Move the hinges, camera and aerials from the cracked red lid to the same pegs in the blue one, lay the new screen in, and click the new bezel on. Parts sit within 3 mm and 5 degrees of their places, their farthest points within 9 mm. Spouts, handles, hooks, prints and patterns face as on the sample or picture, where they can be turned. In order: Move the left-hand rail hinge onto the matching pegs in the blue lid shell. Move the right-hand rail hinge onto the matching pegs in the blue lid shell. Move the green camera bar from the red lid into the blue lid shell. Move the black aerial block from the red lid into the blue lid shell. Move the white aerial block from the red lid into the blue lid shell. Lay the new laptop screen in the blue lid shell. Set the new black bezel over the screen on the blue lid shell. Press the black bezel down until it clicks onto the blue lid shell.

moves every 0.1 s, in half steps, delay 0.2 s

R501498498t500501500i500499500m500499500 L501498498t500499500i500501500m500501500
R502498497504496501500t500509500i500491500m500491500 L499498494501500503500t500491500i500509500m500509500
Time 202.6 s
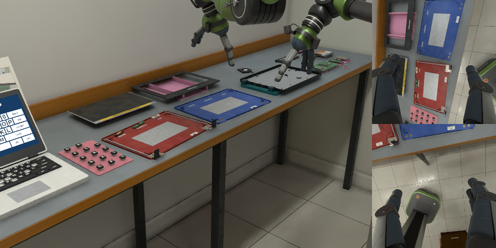C523 R584603588482597518574502567126t500425646i512574647m488574647e651548515 L522591606498589545574531440126t500575645i512426647m488426647e541538510

R505498496511488498500t500512500i500488500m500488500 L496498488502502504500t500488500i500512500m500512500
R507498493518480495500t500511500i500489500m500489500 L493498478504504508500t500489500i500511500m500511500
R508498491525472495500t500510499i500490499m500490499 L492498470505506511500t500489500i500511500m500511500
R510498490529466493500t500511500i500489500m500489500 L488500460504508515500t500489500i500511500m500511500
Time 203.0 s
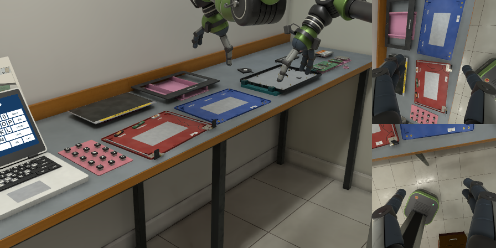C523 R584603588481596522571498571108t500437646i512562647m488562647e652548514 L521591605497589545573533440109t500564646i512438647m488438647e541539509

R511498491529462493500t500511500i500489500m500489500 L484500455505508518500t500489500i500511500m500511500
R513498492530460492500t500512500i500488500m500488500 L484500453506510519500t500489500i500511500m500511500
R512496493529460493500t500511500i500489500m500489500 L482500452506510519500t500489500i500511500m500511500
R511498491527458492500t500511500i500489500m500489500 L481500450508510520500t500489500i500511500m500511500
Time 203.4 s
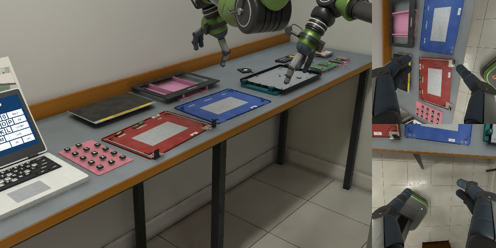C523 R586603587479592533555483582082t500450646i512549647m488549647e653549510 L519591598492587548567541438083t500551646i512451647m488451647e544543502

R511496491527458492500t500512500i500488500m500488500 L481500450507510522500t500489500i500511500m500511500
R511498491526458491500t500512500i500488500m500488500 L481500450507510522500t500489500i500512500m500512500
R511498491526458491500t500512500i500488500m500488500 L481500450505510521500t500488500i500512500m500512500
R512498493523456491500t500512500i500488500m500488500 L482500449506510519500t500496499i500503499m500503499
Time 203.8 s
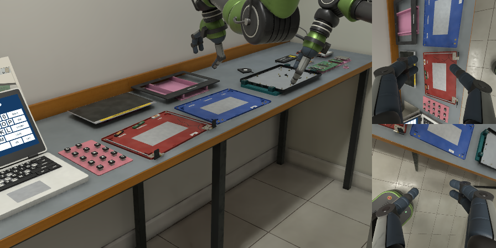C523 R587603586475588541534468588054t500464646i512535647m488535647e655550506 L515591591485584552558551436056t500537646i512464647m488464647e547547494

R512496493523456491500t500513500i500487500m500487500 L482500449506510519500t500484495i500512497m500512497
R512498493521456490500t500513500i500487500m500487500 L482500449508510520500t500497499i500502499m500502499
R513498492521456490500t500505499i500496499m500496499 L481500450507510522500t500487497i500511498m500511498
R512498493520454489500t500516494i500487496m500487496 L481502450507510522500t500503502i500500501m500500501
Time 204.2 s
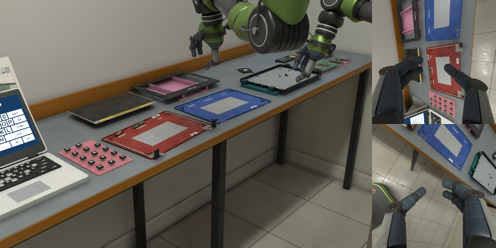C523 R589602585468583545510456589024t500479646i512520647m488520647e657551504 L512591583479580557548559435033t500524643i512474645m488474645e550550485

R512496493520454489500t500506498i500496499m500496499 L481502450506510519500t500494499i500505500m500505500
R512496493517454490500t500514495i500489497m500489497 L481500453506508519500t500506502i500497501m500497501
R512498493517454490500t500495503i500502502m500502502 L483500457506508516500i500497501m500497501
R513498495515454489500t500502500i500497500m500497500 L488500465504506515500
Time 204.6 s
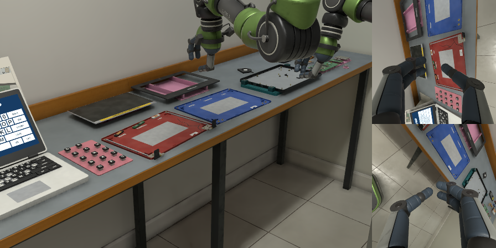C523 R590602584461580545485446583004t500491642i512512645m488512645e658551502 L508591576474575561538566435027t500522644i512477646m488477646e553551476

R513498495515454489500t500492503i500504502m500504502 L490500472504506512500
R513496495513454487500t500495502i500503501m500503501 L495498479
R512496493512452486500
R511496495512452486500 L498498492
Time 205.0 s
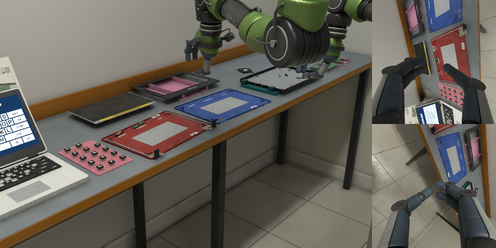C523 R592602584455579541462441571009t500487645i512513646m488513646e658551502 L506591571471572563531570435036t500527645i512474646m488474646e556552470

R511496495510452485500 L499500494502500501500
R511498495510454485500 L499500497
R511496495507454486500
R511496495506452485500
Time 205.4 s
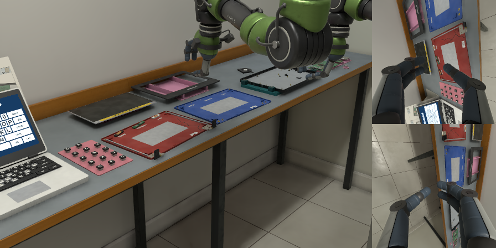C523 R593602583451581533440442555012t500485646i512514646m488514646e658551502 L506592570471571564530570436036t500527645i512474646m488474646e556552469

R511496495506452485500
R511496495504452483500
R511496495504454483500
R508496496503462485500
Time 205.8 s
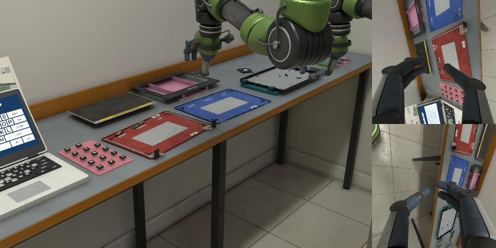C523 R595601582451584522423446535012t500485646i512514646m488514646e657551504 L506592570471571564530571436036t500527645i512474646m488474646e556552469

hold
hold
hold
hold
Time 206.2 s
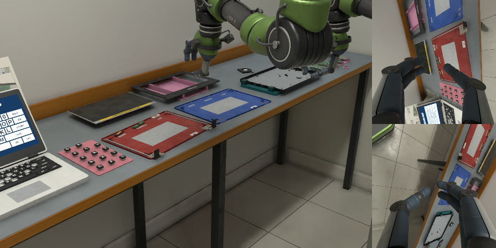C523 R596601582453587516415451521012t500485646i512514646m488514646e655550505 L506592570471571564530570436036t500527645i512474646m488474646e556552469

hold
hold
hold
L502498497
R502498497
hold
L502496497
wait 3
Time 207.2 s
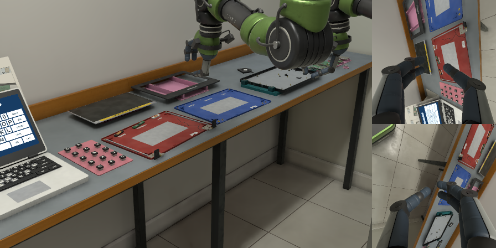C523 R596601581453587515415451520012t500485646i512514646m488514646e656550505 L506591570471571564530570436036t500527645i512474646m488474646e556552469

R504498498501484496500
R507496497501470488500
R509496497501460484500
R509496497501456481500
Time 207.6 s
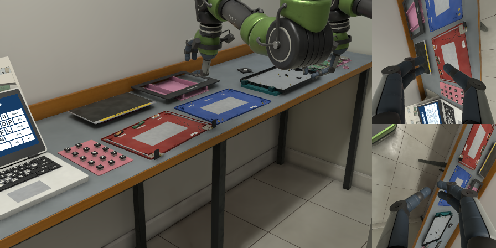C523 R596601581454588513413453515012t500485646i512514646m488514646e655550506 L506591570471571564530570436036t500527645i512474646m488474646e556552469

R508496496499454480500
R508496496497454479500
R508496496496454478500
R511496495496454478500
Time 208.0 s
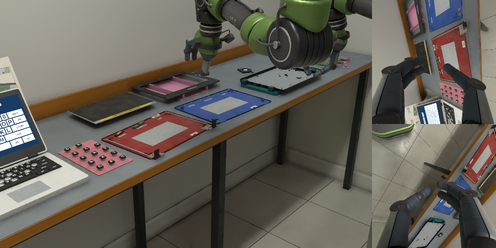C523 R597600581462592502408462492012t500485646i512514646m488514646e653549508 L506591570471571564530570436036t500527645i512474646m488474646e556552469

R509496494496454478500
R508496496494456477500
R508496496494456477500
R508496496493458475500
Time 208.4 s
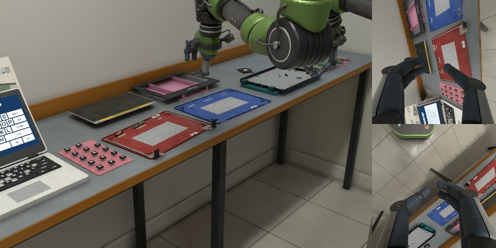C523 R599600580475596491409473470012t500485646i512514646m488514646e649548511 L506591570471571564530570436036t500527645i512474646m488474646e556552469

R508496496493458475500
R509496494491458474500
R509496494489458473500
R507496493489458473500
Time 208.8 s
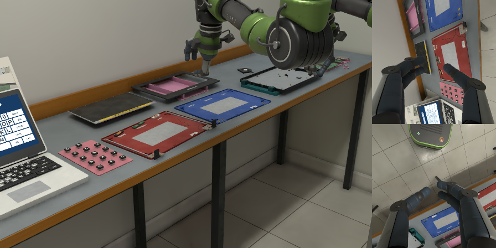C523 R600600579491598483415484450012t500485646i512514646m488514646e646547514 L506591570471571564530570436036t500527645i512474646m488474646e556552469

R506496495489460473500
R506496495488460472500
R506498495488460472500
R506498495486462471500
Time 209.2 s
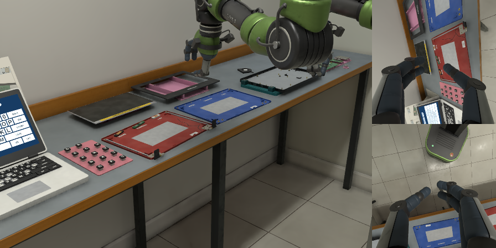C523 R602599578511597476427492432012t500485646i512514646m488514646e642545516 L506591570471571564530570436036t500527645i512474646m488474646e556552469

R507498493487462469500
R507498493485464468500
R507498493485464468500
R507498493485464468500
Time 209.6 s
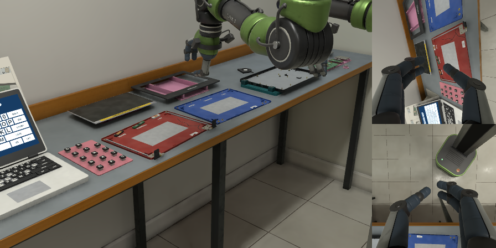C523 R603599578532591474442497418012t500485646i512514646m488514646e637543518 L506591570471571564530570436036t500527645i512474646m488474646e556552469

R507498493485466468500
R507498493485468468500
R507498493486472471500
R506498495487478477500
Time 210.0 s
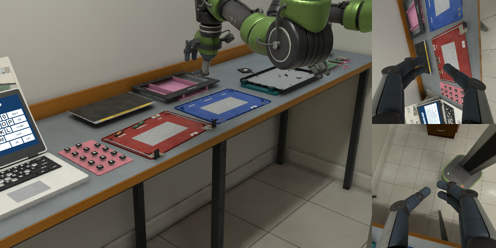C523 R604599577553581475458499409012t500485646i512514646m488514646e632541519 L506591570471571564530570436036t500527645i512474646m488474646e556552469

R505500496491486484500
hold
hold
hold
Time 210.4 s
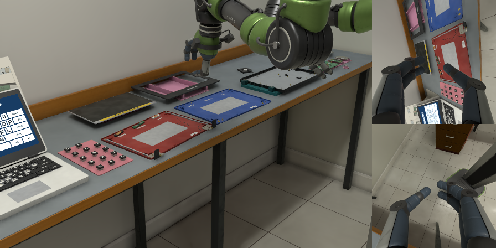C523 R605599576564573476467497406012t500485646i512514646m488514646e629539519 L506591570471571564530570436036t500527645i512474646m488474646e556552469

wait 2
B501500504
B504499512
B507498521
L502500501 B510497529
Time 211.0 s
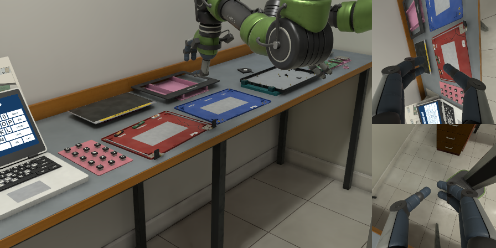C523 R603599576564573477469497405012t500485646i512514646m488514646e628539520 L504591568470571564531571436036t500527645i512474646m488474646e556552469

B512496536
B514495544
B517495551
B519495557
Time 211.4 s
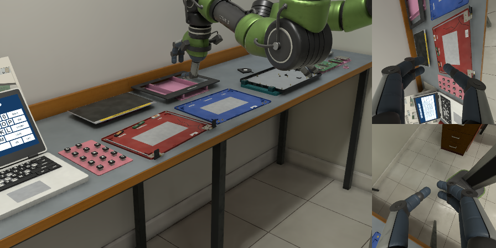C523 R591599580566573484479497402012t500485646i512514646m488514646e622539526 L493591562463571560538570440036t500527645i512474646m488474646e555552468

B521494563
B522494569
B524493573
B525493576
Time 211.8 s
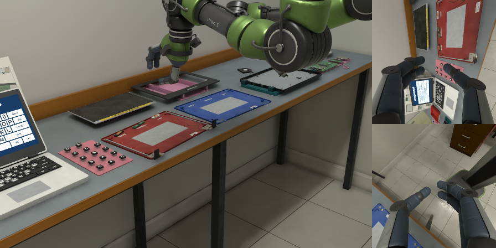C523 R569599582568573497498497400012t500485646i512514646m488514646e609539535 L476591546452571552548570448036t500527645i512474646m488474646e554552465

B527493579
B527493582
B527493583
B527493583
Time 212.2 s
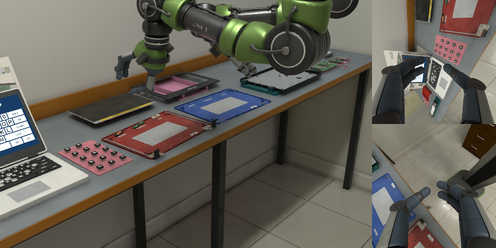C523 R540599579567573513522497402012t500485646i512514646m488514646e590539543 L459591522441571539559570461036t500527645i512474646m488474646e554552462

B527493581
B526493580
B526493577
B525493574
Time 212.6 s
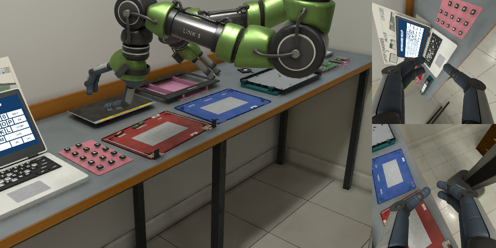C523 R512599568562573529545497411012t500485646i512514646m488514646e570539546 L448591493434571524567570477036t500527645i512474646m488474646e555552458

B523494570
B521495565
B519495560
B517495553
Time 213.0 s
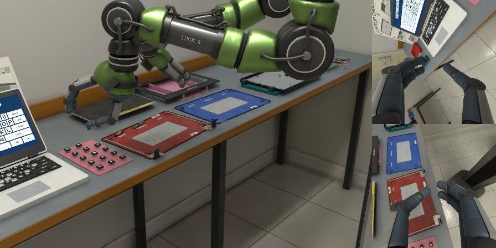C523 R491599554554573542563497422012t500485646i512514646m488514646e552539544 L444591466430571509570570491036t500527645i512474646m488474646e556552455

B515495546
B513496539
B510497532
B508498523
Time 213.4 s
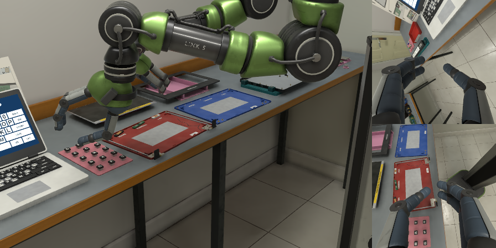C523 R479599541548573549574497432012t500485646i512514646m488514646e541540541 L445591448430571499571570502036t500527645i512474646m488474646e557552454

B505498514
B502499506
hold
hold
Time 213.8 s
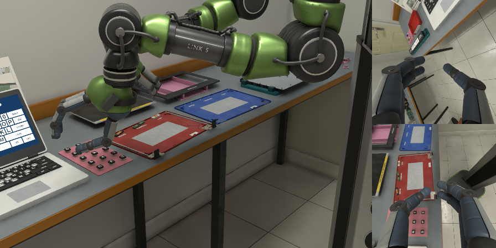C523 R474599537545573551577497436012t500485646i512514646m488514646e537540539 L445591442430571496571570505036t500527645i512474646m488474646e557552453

R503500503 L503500503
R501510502e496508499 L501510502e496510499
R500524502e496522499 L500522502e496524499
R500540500e496538499 L500538500e496540499
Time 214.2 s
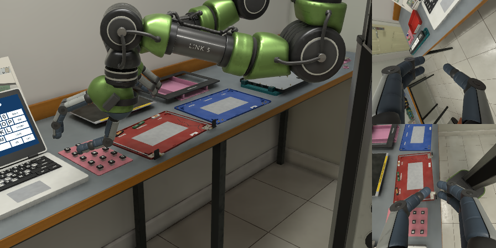C523 R475599537545573551577497436012t500485646i512514646m488514646e537540539 L446592442430571495571571505036t500527645i512474646m488474646e557552453

R502552500e496548499 L502552500e498550500
R504562501e497552497 L504562501e500554500
R504564501e496552499 L504564501e500556500
R503562503e496554499 L503560503e498556500
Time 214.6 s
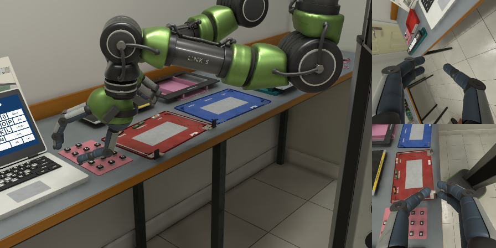C523 R475607537545573551577497436012t500485646i512514646m488514646e536546539 L445600442430571495571570505036t500527645i512474646m488474646e557559453

R501558502e496554499 L501556502e498556500
R501552502e498556500 L501552502e498556500
R501552502e498556500 L501552502e498556500
R502552500e498556500 L502552500e498556500
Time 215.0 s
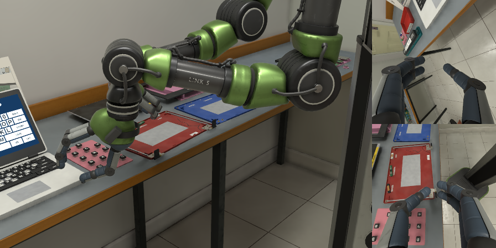C523 R475617537545573551577497436012t500485646i512514646m488514646e536555539 L445609442430571495571570505036t500527645i512474646m488474646e558568453

R504556501e498556500 L502556500e498556500
R504556501e498556500 L502554500e498556500
R503556503e498556500 L502554500e498556500
R501554502e498556500 L501552502e498556500
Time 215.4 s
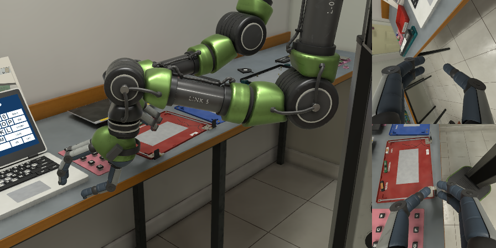C523 R475626537545573551577497436012t500485646i512514646m488514646e536564539 L445618442430571495571571505036t500527645i512474646m488474646e558577453

R501554502e498556500 L501552502e498556500
R502550500e498556500 L501550502e498556500
R502544500e500556500 L502544500e496556499
R502532500e500546500 L502532500e496546499
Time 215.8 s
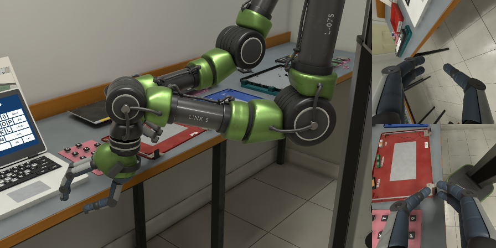C523 R475635537545573551577497436012t500485646i512514646m488514646e536573539 L445627442430571495571571505036t500527645i512474646m488474646e557586453

hold
hold
hold
L503500503
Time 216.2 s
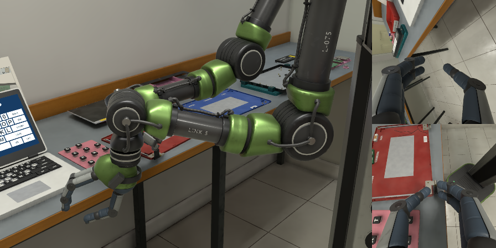C523 R475639537545573551577497436012t500485646i512514646m488514646e536579539 L445631442430571495571571505036t500527645i512474646m488474646e557592453

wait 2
R513512507
R520524511500502502500
R520534511
R515534508
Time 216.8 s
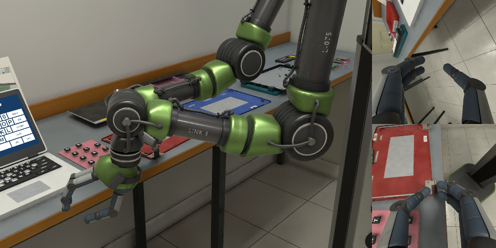C523 R475640537545573551577497436012t500485646i512514646m488514646e538580540 L445631442430571495571570505036t500527645i512474646m488474646e557592453

R507526504
R504518501
R502508500500500500500
hold
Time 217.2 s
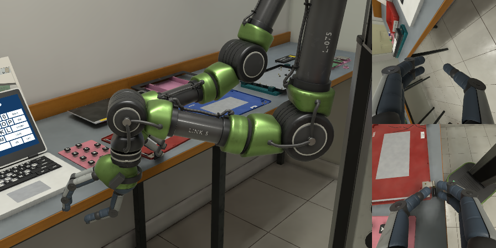C523 R477645538545573551576498435012t500485646i512514646m488514646e538580540 L445631442430571495571570505036t500527645i512474646m488474646e557592453

hold
hold
R504502501t500505500i500495500m500495500
R504506501
Rt500505500i500495500m500495500
